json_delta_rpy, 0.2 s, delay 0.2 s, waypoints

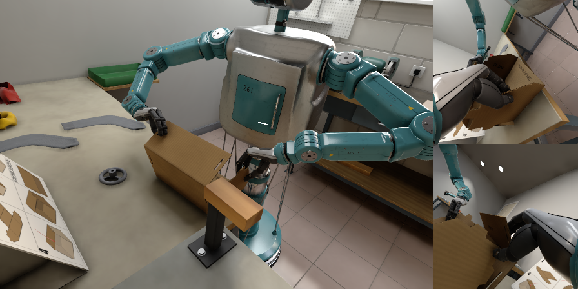R 465 -156 172, 24 79 -56, 19 52 83, 44, tips 15 17 124, 21 76 125, 4 76 125. L 365 122 101, 33 -23 -91, 8 97 -22, 0, tips 15 -40 124, 20 -52 125, 4 -52 124. Base. Camera 942 394 588, -71 -48 -52, -61 79 9

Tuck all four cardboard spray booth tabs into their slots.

{"right": {"position": {"x": 2.0, "y": 0.2, "z": -2.4}, "rotation": {"roll": -0.4, "pitch": 0.0, "yaw": -0.2}, "grip": 0.43, "thumb": {"thumb_x": 0.1, "thumb_y": 0.0, "thumb_z": 0.0}, "index": {"index_x": 0.5, "index_y": -4.7, "index_z": -0.9}, "middle": {"middle_x": 0.0, "middle_y": -0.6, "middle_z": 0.0}}, "left": {"position": {"x": -0.2, "y": -12.8, "z": -4.0}, "rotation": {"roll": 7.5, "pitch": -0.9, "yaw": -0.1}, "thumb": {"thumb_x": 3.2, "thumb_y": -25.8, "thumb_z": -12.5}, "index": {"index_x": -1.7, "index_y": 21.0, "index_z": -10.0}, "middle": {"middle_x": 0.9, "middle_y": 6.5, "middle_z": -3.7}}, "base": {"forward": -0.4, "left": 0.3, "turn_left": 0.0}}
